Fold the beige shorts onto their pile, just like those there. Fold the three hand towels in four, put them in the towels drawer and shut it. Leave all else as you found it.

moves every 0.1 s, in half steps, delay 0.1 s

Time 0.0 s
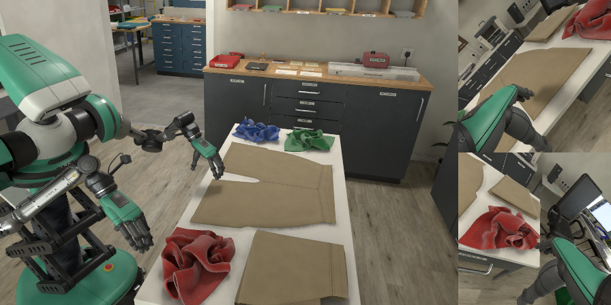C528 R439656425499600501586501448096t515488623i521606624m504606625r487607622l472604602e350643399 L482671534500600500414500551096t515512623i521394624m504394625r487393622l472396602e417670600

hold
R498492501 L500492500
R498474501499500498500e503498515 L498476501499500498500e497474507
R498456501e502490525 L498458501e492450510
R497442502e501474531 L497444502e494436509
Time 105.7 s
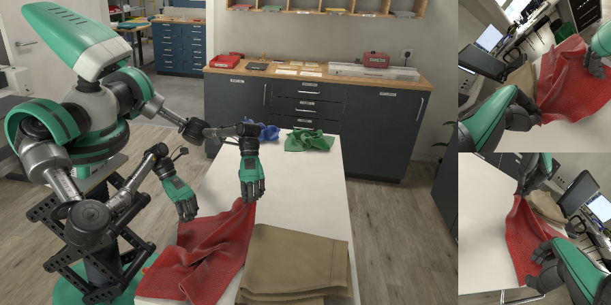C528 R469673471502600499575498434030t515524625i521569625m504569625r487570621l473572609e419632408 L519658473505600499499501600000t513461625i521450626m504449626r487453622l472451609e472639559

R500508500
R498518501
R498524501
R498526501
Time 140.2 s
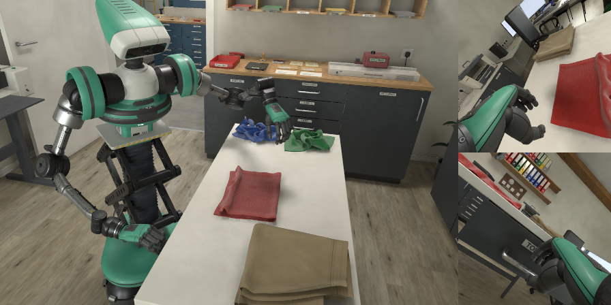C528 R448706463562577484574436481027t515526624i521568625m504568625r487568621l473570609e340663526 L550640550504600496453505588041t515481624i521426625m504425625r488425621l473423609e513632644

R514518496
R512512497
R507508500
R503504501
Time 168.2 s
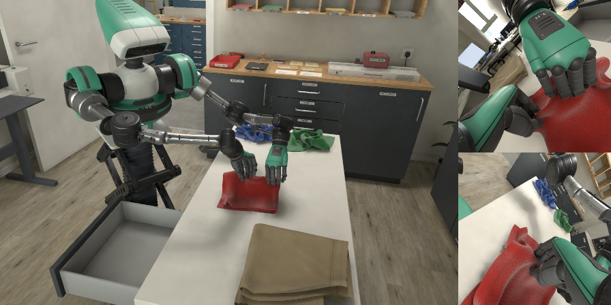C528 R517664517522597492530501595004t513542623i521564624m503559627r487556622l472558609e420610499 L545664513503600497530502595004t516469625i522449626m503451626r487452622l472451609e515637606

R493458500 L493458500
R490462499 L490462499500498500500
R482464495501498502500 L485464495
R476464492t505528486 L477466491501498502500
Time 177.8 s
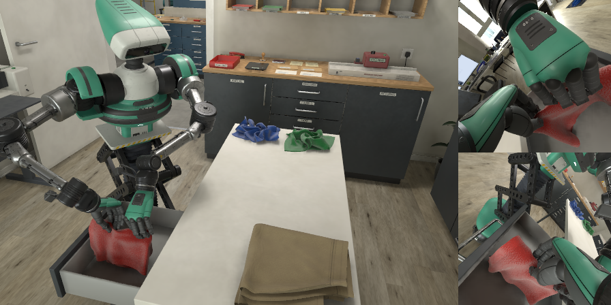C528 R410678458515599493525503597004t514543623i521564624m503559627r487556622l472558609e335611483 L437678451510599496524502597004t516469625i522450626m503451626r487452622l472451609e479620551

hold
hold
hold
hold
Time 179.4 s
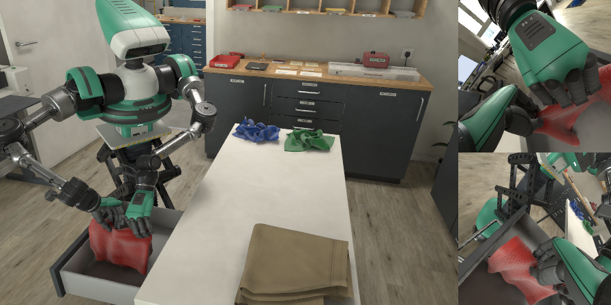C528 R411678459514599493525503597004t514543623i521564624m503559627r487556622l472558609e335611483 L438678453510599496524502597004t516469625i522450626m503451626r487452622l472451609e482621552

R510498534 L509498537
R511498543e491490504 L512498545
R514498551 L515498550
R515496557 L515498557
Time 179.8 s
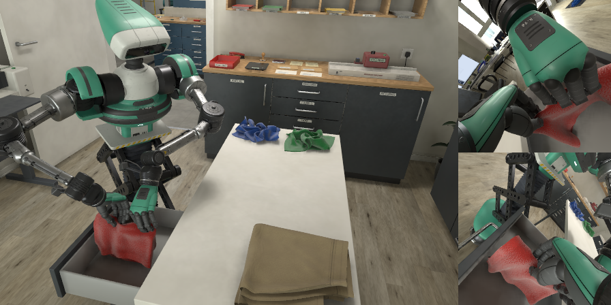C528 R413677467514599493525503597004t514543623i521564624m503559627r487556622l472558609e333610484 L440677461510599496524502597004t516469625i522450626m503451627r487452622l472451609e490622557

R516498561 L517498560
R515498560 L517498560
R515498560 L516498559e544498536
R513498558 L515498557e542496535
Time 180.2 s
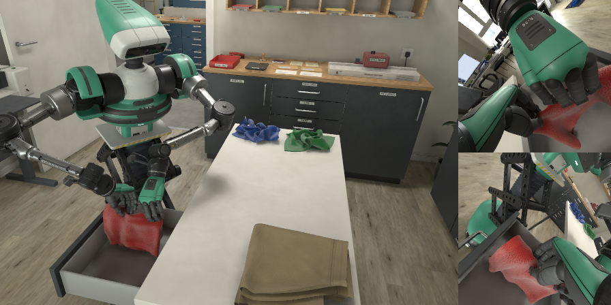C528 R416677480514599493525503597004t514543623i521564624m503559627r487556622l472558609e331610485 L443677473510599495524502597004t516469625i522450626m503451627r487452622l472451609e501623565

R513498553 L514498555e534498535
R514498551 L514500551e532500534
R512500549 L514500548
R511502547 L513502546
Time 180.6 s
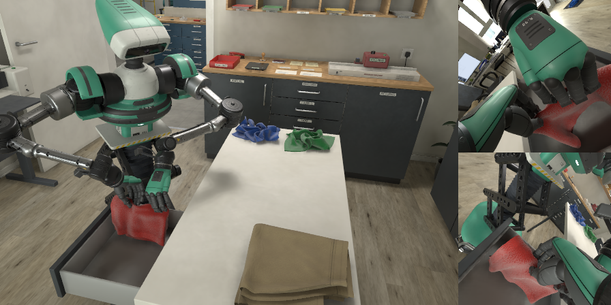C528 R419677491514599493525503597004t514543623i521564624m503559627r487556622l472558609e331610485 L446677485510599495524502597004t516469625i522450626m503451627r487452622l472451609e508623573

R511502547 L513502546
R511504547 L511504547
R509504544 L510506546
R509506540 L510506538
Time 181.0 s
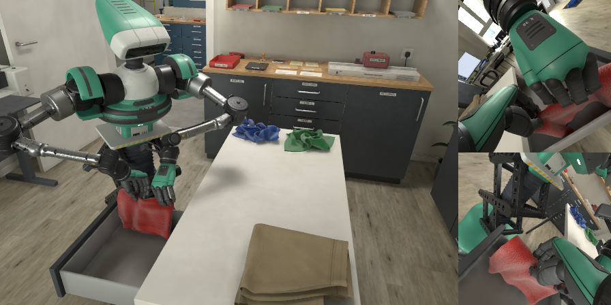C528 R422678501514599493525503597004t514543623i521564624m503559627r487556622l472558609e332612485 L449678495510599495524502597004t516469625i522450626m503451627r487452622l472451609e513624580

R507508529 L508508528
R505510518 L505512518
R500514504 L500516504
R497520492 L497518492
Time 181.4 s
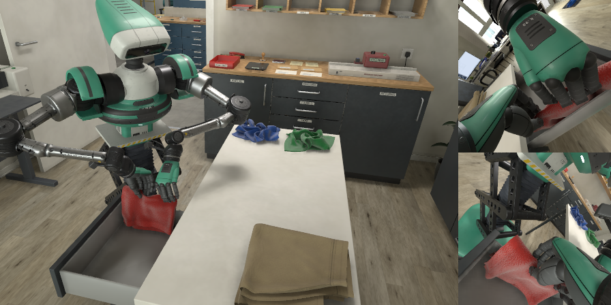C528 R423680507514599493525503597004t514543623i521564624m503559627r487556622l472558609e333613485 L450680500510599496524502597004t516469625i522450626m503451627r487452622l472451609e514625584

R495524482 L495522482
R492528477 L495528477
R493528474 L494530475
R493528474e503500498 L492528472e483508480
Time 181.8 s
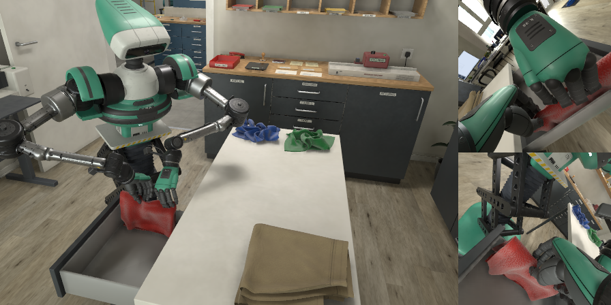C528 R422686503514599494525503597004t514543623i521564624m503559627r487556622l472558609e333615485 L449686496510599496524501597004t516469625i522450626m503451627r487452622l472451609e511628581

R492530469 L492530469e480506477
R492530465 L492530465
R489532464 L491530463
R489530464 L489530464
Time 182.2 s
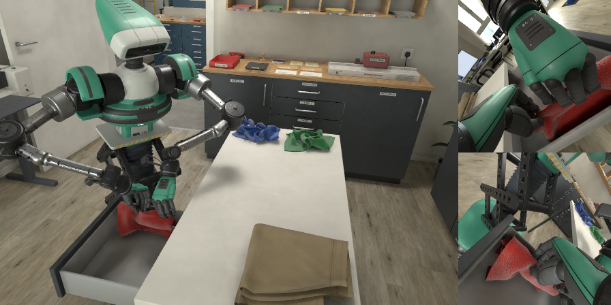C528 R421692496514599494525503597004t514543623i521564624m503559627r487556622l472558609e334615485 L448692489510599496524501597004t516469625i522450626m503451627r487452622l472451609e506630575

R491528463 L490530466
R492526465 L493528467498500501500
R491526468 L493526467
R492524469 L491524468
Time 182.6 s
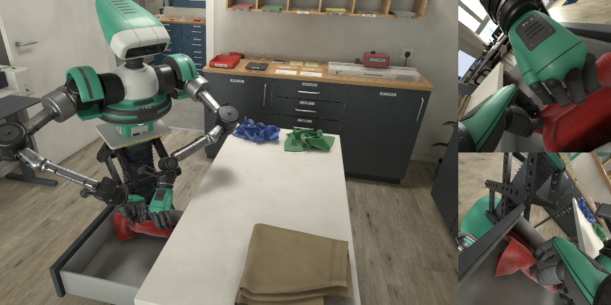C528 R419698488514599494525503597004t514543623i521564624m503559627r487556622l472558609e335617484 L446699482510599496524501597004t516469625i522450626m503451627r487452622l472451609e500633570

R492522469 L491520470
R492520472 L493518474
R494516475 L495516477
R495512482 L497514481
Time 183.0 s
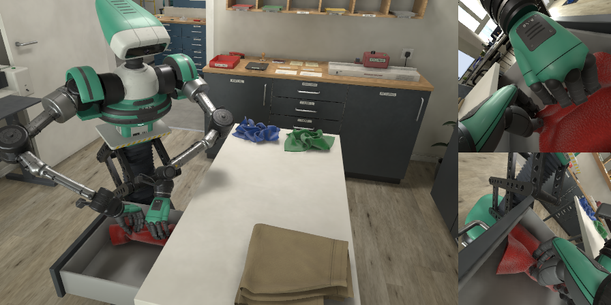C528 R417703482514599494525503597004t514543623i521564624m503559627r487556622l472558609e337619484 L444703476509599496525502597004t516469625i522450626m503451627r487452622l472451609e494634567

R496510486 L496510483
R497508488 L497506488
R496504491 L497504492
R498502497 L500502496
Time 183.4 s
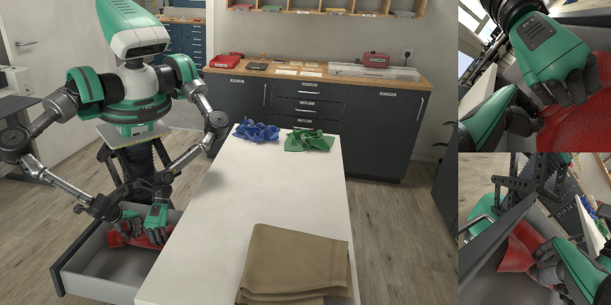C528 R416706479514599494525503597004t514543623i521564624m503559627r487556622l472558609e338620484 L443705472510599496525502597004t516469625i522450626m503451627r487452622l472451609e491635565

R499500498
L500500500
hold
hold
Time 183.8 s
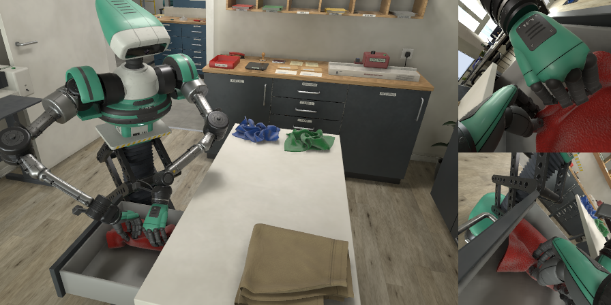C528 R416706478514599494525503597004t514543623i521564624m503559627r487556622l472558609e338620484 L443706472510599496524502597004t516469625i522450626m503451627r487452622l472451609e491635565

hold
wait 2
R499500498t505526486m502485493r500501500l500501500 L499500498t503464485i497519491m501510494r500500499l500499501
R500500496t503512494i500497499m501495496r500507501l500507501 L500500496t501478493i499506497m501499498r500492500l498492502
R498500494t501488501i500507501m501511499r500515501l499512501 L498500494t500502499i500485502m500479502r499481502l499477502
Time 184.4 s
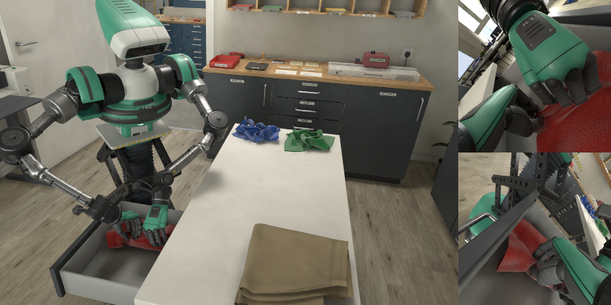C528 R416706478514599493525503597004t514543623i521564624m504559627r487556622l472558609e338620484 L443706472510599496524502597004t515469625i522449626m502451626r487451622l472450609e491635564

R498500494t501475501i500512501m500518498r500516500l500516500 L498500494t499515499i499476499m502474499r500472501l500475500
R498500494t500472501i500513501m501517498 L497500492t499519499i499478499m501478499r501483499l502483499
R498500494t500482500i500507500m500510499r500509499l501509499 L497500492i499485498m501489498l501489498
R497500492t500494500i500502500m500503500l501506499 L498500494t500505500i500495499r501496499l501494499
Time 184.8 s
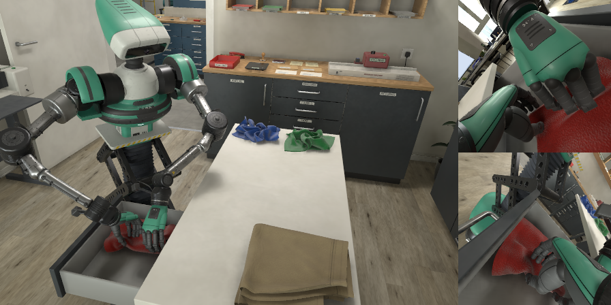C528 R416706477514599493525503597044t515518624i521577625m504576625r487573622l472575610e338620484 L443706470509599496524502597043t515482624i521425626m504424626r487426622l471425610e489635563

R497500492 L498500494i500499500m500500499
R498500494 L498500494t500499500
Rt500501500 L498500497
L499500498t500499500
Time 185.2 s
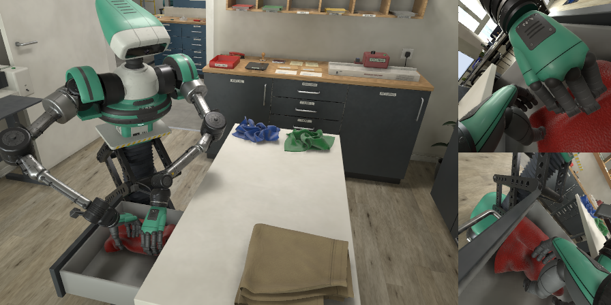C528 R415706475514599493525503597047t515516624i521577625m504578625r487578621l473580609e339620484 L442706469510599496525502597047t515484624i521422625m504423625r488423622l472420609e488635563

R500500500
hold
L500498500
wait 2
R500496500 L500496500
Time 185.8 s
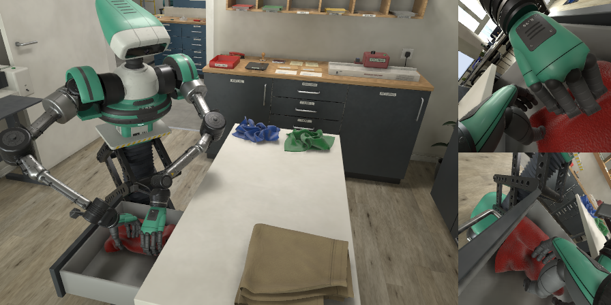C528 R415706475514599493525503597047t515516624i521577625m504578625r487578621l473580609e339620484 L442706469510599496524502597046t515484624i521422626m504423625r488423622l472420609e488635562

R500492500 L499494498
R500486500 L501488497
R500482500 L501482497e506486494
R499474498 L500474496
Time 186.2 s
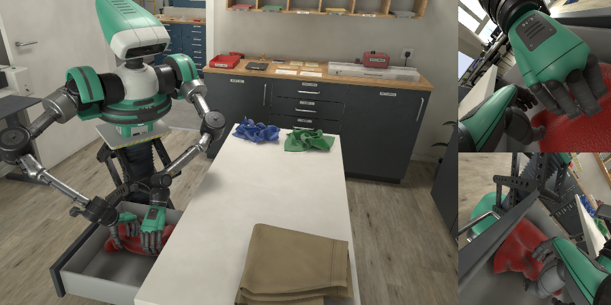C528 R415704475514599493525503597047t515516624i521577625m504578625r487578621l473580609e338619484 L442704468510599496524502597046t515484624i521422626m504423625r488423622l472420609e489633562

R499468498 L498468497
R499462498 L498462497
R500458496 L499458498
R498456494e492478498 L500454500
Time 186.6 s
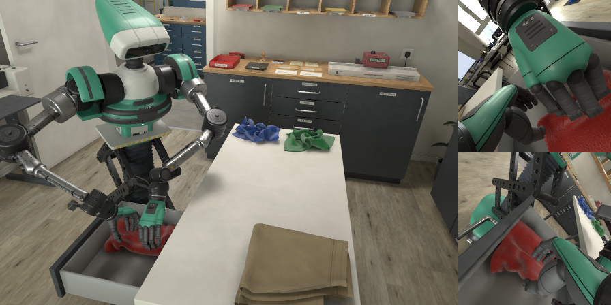C528 R415696474515599493525503597047t515516624i521577625m504578625r487578621l473580609e336616484 L442696467509599496524502597046t515484624i521422626m504423625r488423622l472420609e490630561

R498456494 L501454502
R498454494501504502500 L502452503500498500500
R497454492504508502500 L503450508501496502500
R500450488504510502500 L504448514503496501500e521476503
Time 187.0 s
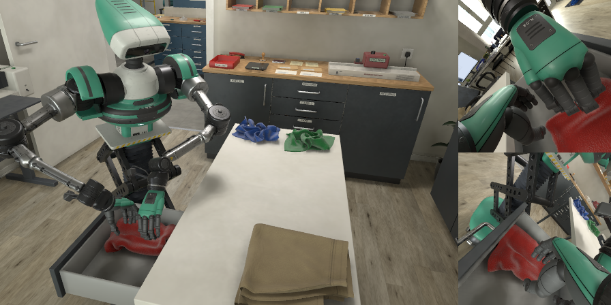C528 R415686473513599494528502596047t515516624i521577625m504578625r487578621l473580609e334612484 L442686468509600496523502597046t515484624i521422626m504423625r488423622l472420609e494626561

R499448487504510502500 L507444519503496501500e525472505
R497448485504510502500 L509444525501496502500e529476512
R499448484504508502500 L509442530501496502500e531478516
R501452483504508502500 L513446535501494502500e530480517
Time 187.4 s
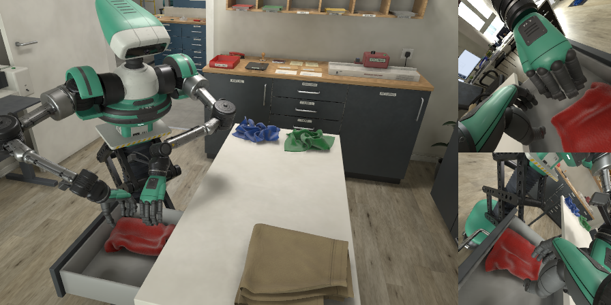C528 R414675470511599496534500594047t515516624i521577625m504578625r487578621l473580609e332609484 L444674473508600497520502598046t515484624i521422626m504423625r488423622l472420609e500621564

R501454483503510501500 L514448536501494502500e529480519
R500456486504512502500 L514452536502496503500
R500458486504512502500 L514454536504496502500
R503462486504514502500 L518460539504492502500
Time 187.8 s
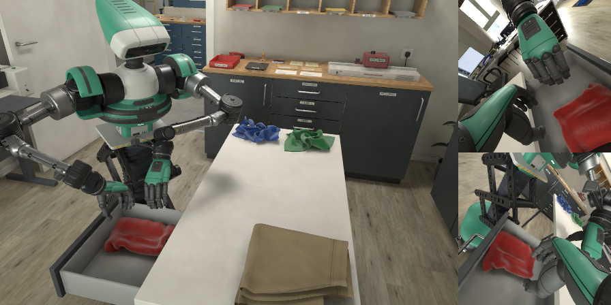C528 R414666466510599498542498591047t515516624i521577625m504578625r487578621l473580609e332607484 L447663481506600498516501599046t515484624i521422626m504423625r488422622l472420609e506617568

R507464488502518503500 L522462541501488502500
R510466489503520505500 L528466544501488502500
R510466489503520505500 L534466545502488503500
R513466487502522503500 L539468549500488504500
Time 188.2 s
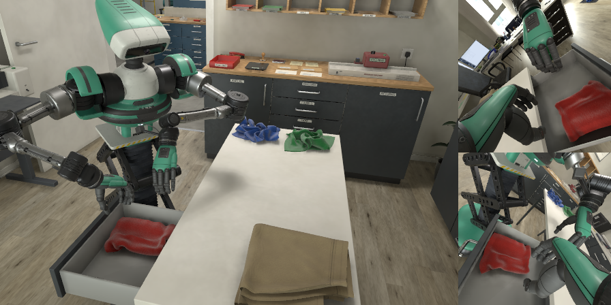C528 R416658463507600499554497584047t515516624i521577625m504578625r487578621l473580609e332606484 L452655490505600499507501600046t515484624i521422626m504423625r488422622l472420609e512615575

R516468488500522504500 L543470553500488504500e535482551
R517472489500520504500 L549472554502488503500
R517472489502520503500 L553472556502488503500
R517476489502520503500 L550476556502488503500
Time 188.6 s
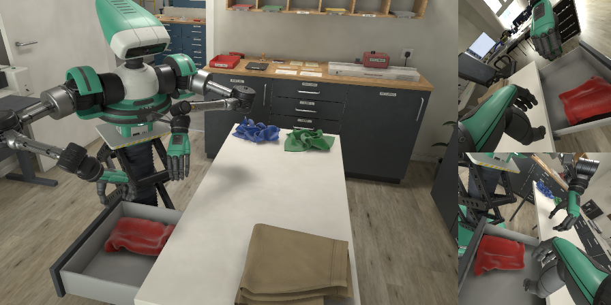C528 R419652461503600499567498574047t515516624i521577625m504578625r487578621l473580609e333605483 L463649502502600499498501600046t515484624i521422626m504423625r488422622l472420609e520612588

R517478489502518503500 L547480551501488502500
R515484493502514503500 L539486542501492502500
R511488495501510502500 L532490534503494501500
R507492496501506502500 L522492524503496501500
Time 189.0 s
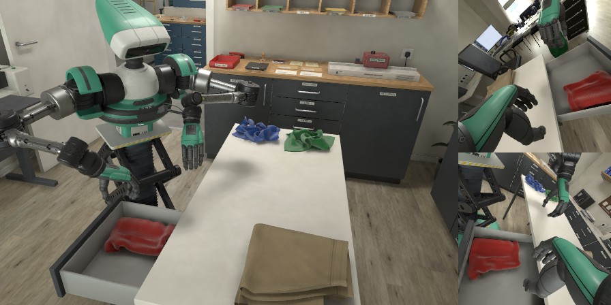C528 R422648459501600501575499567047t515516624i521577625m504578625r487578621l473580609e335604482 L471646511500600500491501600046t515484624i521422626m504423625r488422622l472420609e524611600

R505496497500504500500 L513496513
R502498499498502501500 L504498507
L501500502500498500500
R500500500500500500500
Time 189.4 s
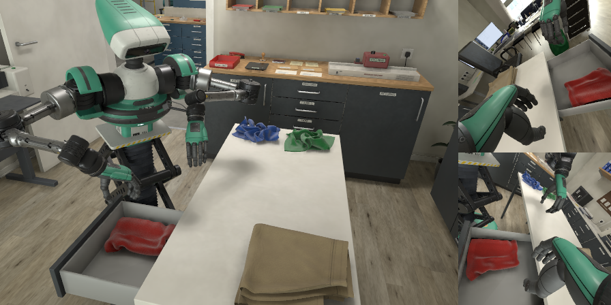C528 R423648459500600500576500565047t515516624i521577625m504578625r487578621l473580609e335604482 L473645513500600500490500599046t515484624i521422626m504423625r488422622l472420609e525610603

R500500500 L500500500500500500500
L502500499
L511504491500502500500
L522510479500504500500
